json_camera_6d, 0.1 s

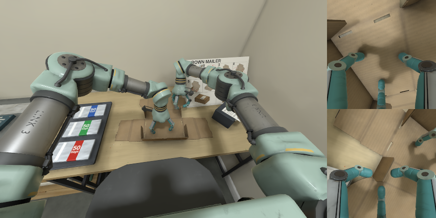R 99 -11 688, 1 90 43, -100 3 -3, 45, tips 0 -30 133, 26 15 133, -26 15 133. L -13 99 622, 0 69 72, -21 -70 68, 89, tips 0 52 147, 45 -26 147, -45 -26 147. Base. Camera 533, 0 -70 -72
{"right": {"position": [0.099, -0.011, 0.688], "rotation": [0.038, 0.434, -0.900, -0.999, 0.028, -0.028], "gripper": 0.045, "thumb": [0.000, -0.030, 0.133], "index": [0.026, 0.015, 0.133], "middle": [-0.026, 0.015, 0.133]}, "left": {"position": [-0.013, 0.099, 0.622], "rotation": [-0.978, 0.152, -0.143, -0.209, -0.704, 0.679], "gripper": 0.089, "thumb": [0.000, 0.052, 0.147], "index": [0.045, -0.026, 0.147], "middle": [-0.045, -0.026, 0.147]}, "base": [0.000, 0.000, 0.000]}

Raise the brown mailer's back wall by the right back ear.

{"right": {"position": [0.104, -0.007, 0.693], "rotation": [0.038, 0.435, -0.900, -0.999, 0.028, -0.028], "gripper": 0.045, "thumb": [0.000, -0.030, 0.133], "index": [0.026, 0.015, 0.133], "middle": [-0.026, 0.015, 0.133]}, "left": {"position": [-0.014, 0.103, 0.627], "rotation": [-0.978, 0.151, -0.144, -0.209, -0.712, 0.670], "gripper": 0.087, "thumb": [0.000, 0.052, 0.146], "index": [0.044, -0.023, 0.148], "middle": [-0.046, -0.024, 0.148]}, "base": [0.000, 0.000, 0.000]}
